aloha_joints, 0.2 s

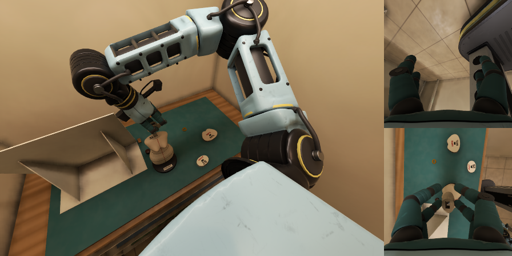R joints 125 35 -111 114 -73 103 83, 397 -183 1158, 2 -42 -91, -98 16 -10, 22, tips 19 -19 131, 19 19 131, -19 19 131, -19 -19 132. L joints -7 20 -82 23 -85 21 -61, -78 289 505, -42 -12 -90, 62 -76 -19, 112, tips 19 66 131, 19 -66 131, -19 -66 131, -19 66 131. Torso joints 783. Base. Head -46 50. Camera 106 -54 1479, 44 -46 -77, -72 -70 0
[-0.129, 0.348, -1.428, 0.400, -1.485, 0.368, -1.058, 1.00, 0.019, 0.066, 0.131, 0.019, -0.066, 0.131, -0.019, -0.066, 0.131, -0.019, 0.066, 0.131, 2.178, 0.605, -1.930, 1.996, -1.270, 1.793, 1.441, 0.19, 0.019, -0.019, 0.131, 0.019, 0.019, 0.131, -0.019, 0.019, 0.131, -0.019, -0.019, 0.132, 0.783, 0.000, 0.000, 0.000, -0.797, 0.880]

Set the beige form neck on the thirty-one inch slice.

[-0.130, 0.347, -1.428, 0.399, -1.485, 0.367, -1.059, 1.00, 0.019, 0.066, 0.131, 0.019, -0.066, 0.131, -0.019, -0.066, 0.131, -0.019, 0.066, 0.131, 2.166, 0.591, -1.936, 1.980, -1.252, 1.787, 1.519, 0.20, 0.019, -0.019, 0.131, 0.019, 0.019, 0.131, -0.019, 0.012, 0.129, -0.019, -0.011, 0.130, 0.783, 0.000, 0.000, -0.001, -0.797, 0.880]
